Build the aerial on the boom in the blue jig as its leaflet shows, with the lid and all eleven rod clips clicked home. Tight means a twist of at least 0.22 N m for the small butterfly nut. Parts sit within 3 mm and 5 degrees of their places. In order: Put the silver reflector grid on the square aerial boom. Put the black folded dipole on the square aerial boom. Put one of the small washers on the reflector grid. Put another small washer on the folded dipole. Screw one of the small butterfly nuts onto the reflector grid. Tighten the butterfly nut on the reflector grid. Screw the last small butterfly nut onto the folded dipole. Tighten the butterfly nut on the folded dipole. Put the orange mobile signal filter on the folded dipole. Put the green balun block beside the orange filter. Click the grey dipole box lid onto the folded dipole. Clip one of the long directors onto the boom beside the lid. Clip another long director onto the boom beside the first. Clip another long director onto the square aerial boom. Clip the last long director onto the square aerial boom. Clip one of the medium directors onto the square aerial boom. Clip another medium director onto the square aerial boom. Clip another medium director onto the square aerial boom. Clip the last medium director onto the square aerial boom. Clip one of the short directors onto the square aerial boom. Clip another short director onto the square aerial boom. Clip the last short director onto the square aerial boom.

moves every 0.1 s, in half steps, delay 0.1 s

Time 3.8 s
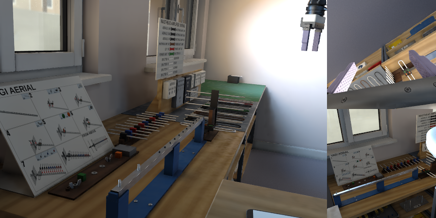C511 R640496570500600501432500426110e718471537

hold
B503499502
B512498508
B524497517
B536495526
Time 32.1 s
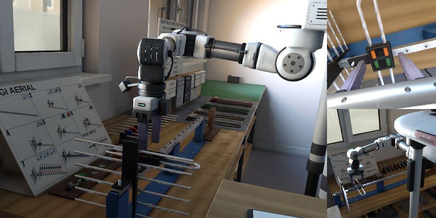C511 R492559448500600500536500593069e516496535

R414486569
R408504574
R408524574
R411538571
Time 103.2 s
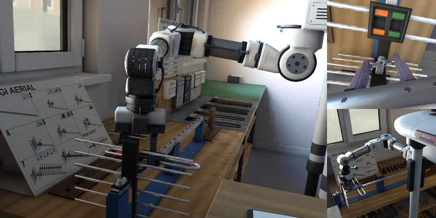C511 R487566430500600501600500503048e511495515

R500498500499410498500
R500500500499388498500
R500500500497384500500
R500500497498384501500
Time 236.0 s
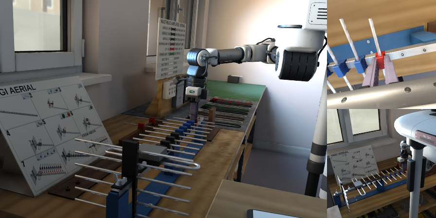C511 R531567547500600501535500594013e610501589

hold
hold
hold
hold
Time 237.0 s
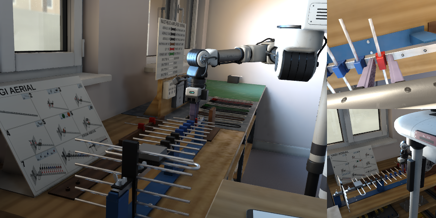C511 R531567547500600501535500594026e610501589

R489456509
R477460520499500498503
R452472542
R429484562500500500500
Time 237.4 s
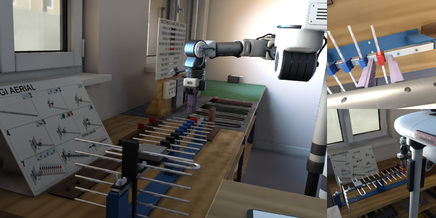C511 R527558549500600500535500594026e609497588

R413500574
R407514579
R405524580
R408530581
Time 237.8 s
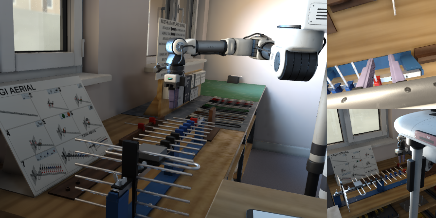C511 R509559565500600500535500594029e597497589

R410538579
R411544578501498502500e423536491
R415548573
R424552566
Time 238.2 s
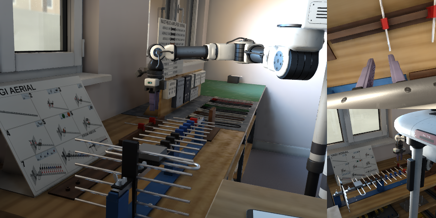C511 R491566581501600499534501594029e582502588

R444552548
R466546531
R484526515
R494510505
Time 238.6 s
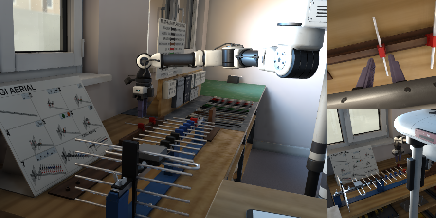C511 R480576590501600499534501594029e570508584

R498502501
hold
R500504500
R500522500
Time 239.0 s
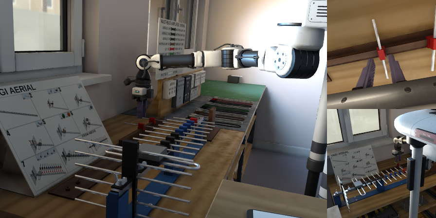C511 R480577590500600500534500594029e569509584

R503542500
R503548500
R500538500
R499522498
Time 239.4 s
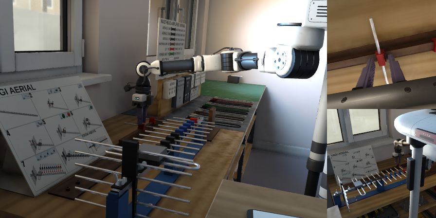C511 R480584590500600500534500594029e569512584

hold
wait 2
R500500500500500500471
hold
hold
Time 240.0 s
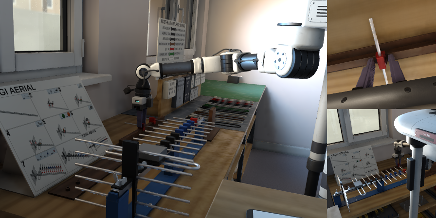C511 R480586590500600500534500594029e569513584

hold
hold
hold
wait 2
R500488500
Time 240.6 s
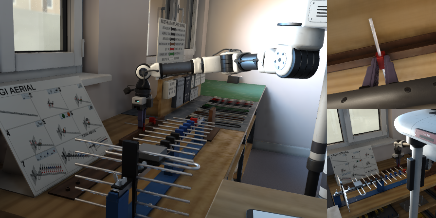C511 R480586590500600500534500594013e569513584

R503474500
R509460495
R519452488
R543442474
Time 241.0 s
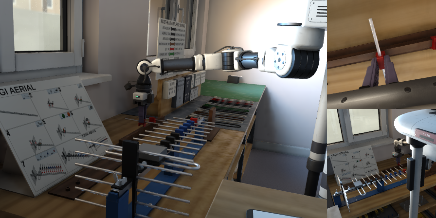C511 R481580589500600500534500594013e570511584

R566436462
R583438451
R593444444
R598452440
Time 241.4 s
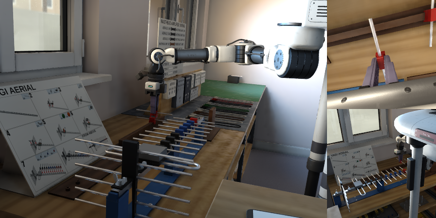C511 R495568581499600501534500594013e583503588

R601458438e589482505
R602464436
R602470436
R598478440
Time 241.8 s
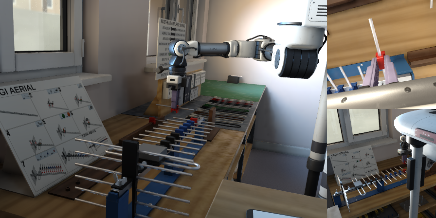C511 R516559568499600501534500594013e602498589

R591488445
R568504458
R544516471
R522516486
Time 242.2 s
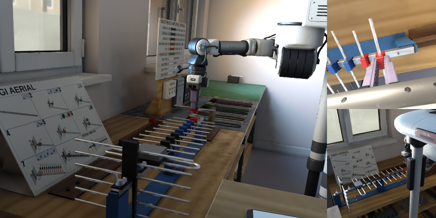C511 R533558558500600501534500594013e617496587

hold
hold
hold
R500516500
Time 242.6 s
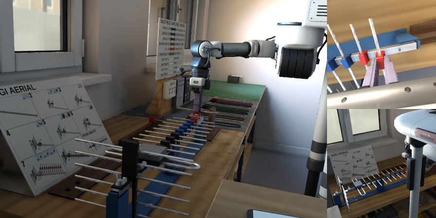C511 R535559557500600500534500594013e619497587

R500528500
R500530500
R500524500
R501520502
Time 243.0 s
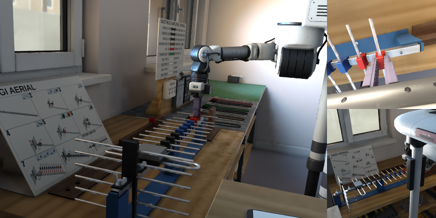C511 R535564557500600500534500594013e619499587

R500520500
R500520500
R500520500
R500520500
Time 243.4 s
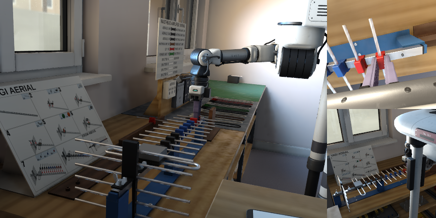C511 R535567557500600500534500594013e619500587

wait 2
R500514500
R500506500499500498513
hold
R500506500500500500500
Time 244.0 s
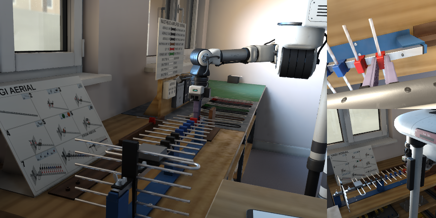C511 R534567557500600500534500594013e619500587

hold
R500502500
hold
hold
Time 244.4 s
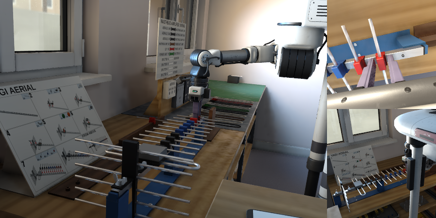C511 R535568557500600500534500594026e619501587

hold
R500482500e502496499
R500464503e504490499
R493454510
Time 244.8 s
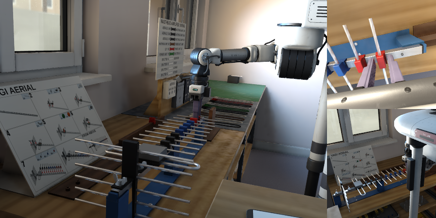C511 R535565557500600500534500594026e619500587

R483458523500500500503
R465470547
R449480575
R438494590
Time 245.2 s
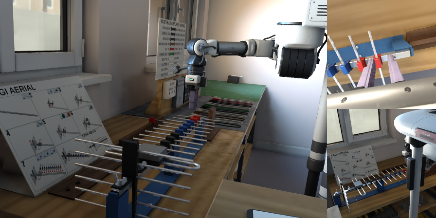C511 R530557564500600500534500594026e617497587

R433506597
R432516598
R430522599
R432526598
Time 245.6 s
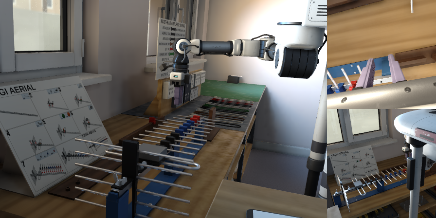C511 R516559584501600499534500594029e607497589

R433530597
R435536596
R435542596
R437546589
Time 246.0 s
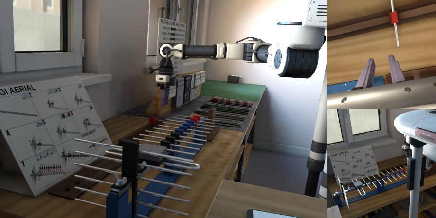C511 R502565604501600499534501594029e592501589

R445550580
R461548558
R477542535
R488526517504500502500
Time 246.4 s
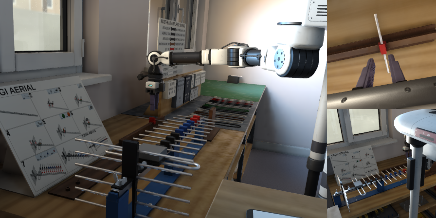C511 R492574618501600499534501594029e576507586

hold
hold
hold
R500522500
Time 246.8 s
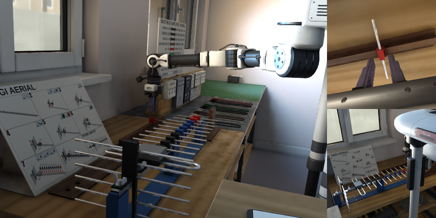C511 R491577620500600500534500594029e574508586

R502542499
R502550499
R500538500
R500522500
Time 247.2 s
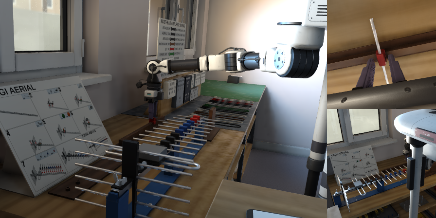C511 R491585619500600500534500594029e574512585

hold
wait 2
R500500500500500500471
hold
hold
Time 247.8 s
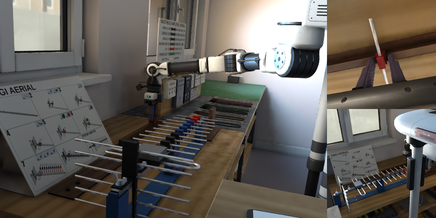C511 R491586619500600500534500594029e573513585

hold
hold
hold
hold
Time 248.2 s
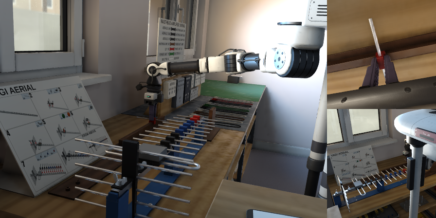C511 R491586619500600500534500594013e573513585

hold
R500488500
R502476499
R508458491
R518448481
R538438458e558474516
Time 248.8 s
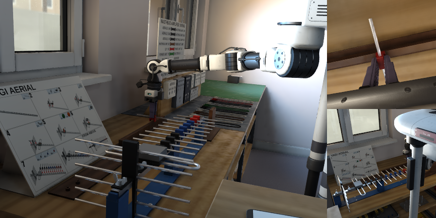C511 R492582619500600500534500594013e575511586

R558434435
R572436420497500500500
R580444413
R585454407
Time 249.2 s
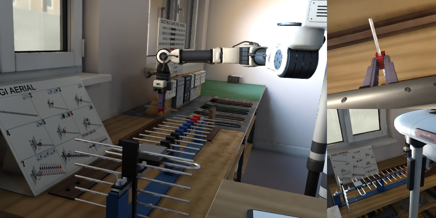C511 R502568607499600501534499594013e591504589

R586458406
R585464404
R587470403
R584480405
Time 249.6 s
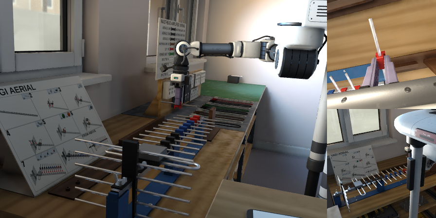C511 R520559588499600501534499594013e610498588

R579490412e565496483
R562506432e552504485
R540518454e533510490
R520516477e512512496
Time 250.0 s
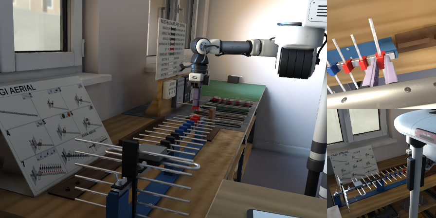C511 R536557571499600501534499594013e625496585

R507506492499500498500e500506500
R500500500
hold
hold
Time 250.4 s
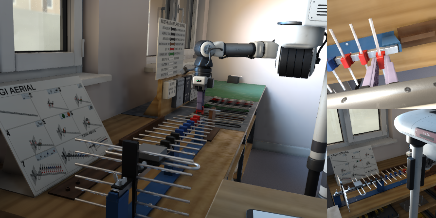C511 R539559568500600500534500594013e627498585

hold
R500514500
R500530500
R498532501
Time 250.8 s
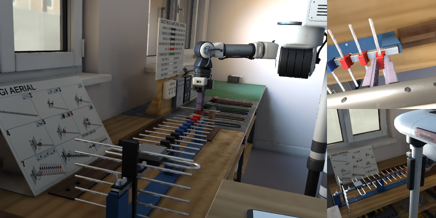C511 R539561568500600500534500594013e627498585

R498524501
R500518500
R502518499
R500520500
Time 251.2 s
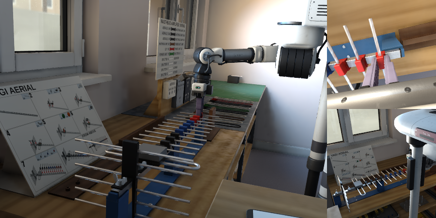C511 R538566568500600500534500594013e626501585

R501520502
R501520502
hold
hold
R500514500
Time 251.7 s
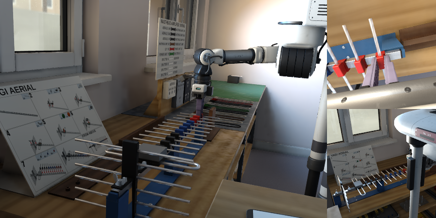C511 R538567568500600500534500594013e626501585

R500506500499500498513
hold
hold
R500502500
hold
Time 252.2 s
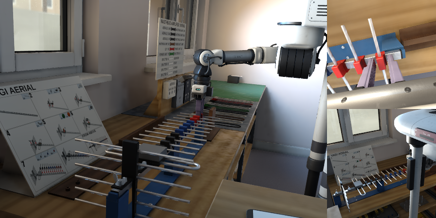C511 R538568568500600500534500594026e626502585

hold
hold
R500480500
R500458500
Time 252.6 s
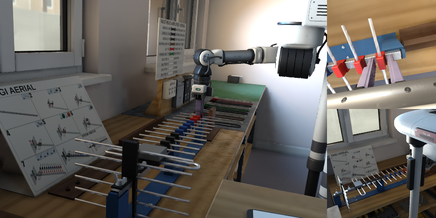C511 R538567568500600500534500594026e626501585

R501436502
R504424499500500500540
R518418494500500500540
R536418485500500500540
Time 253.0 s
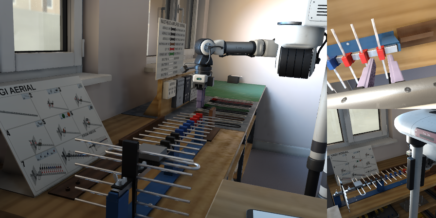C511 R539555568500600500534500594026e627495584

R549424482500500500540e549470475
R554436479500500500540e552480473
R547452482499500498540
R533466487499500498540
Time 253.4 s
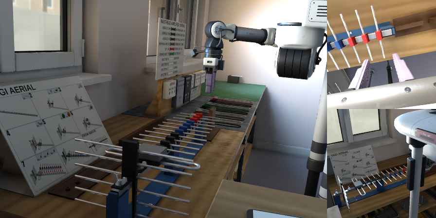C511 R548539564500600501534500594054e637488580

R517482492499500498540
R506494498499500498536
hold
hold
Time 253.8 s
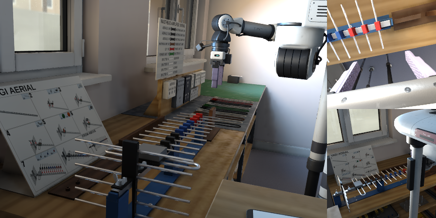C511 R552535562500600500534500594103e640487577

hold
hold
hold
hold
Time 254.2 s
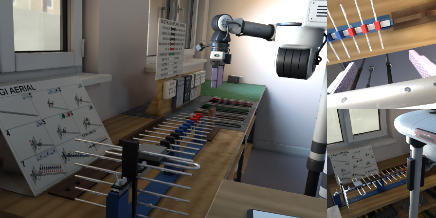C511 R553535563501600500534500594110e640487577

hold
hold
hold
hold
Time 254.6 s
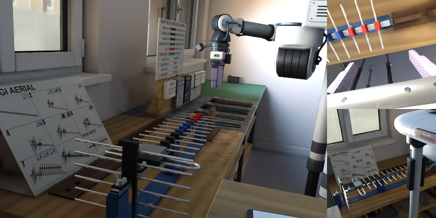C511 R552535563501600500534500594110e640487577

done
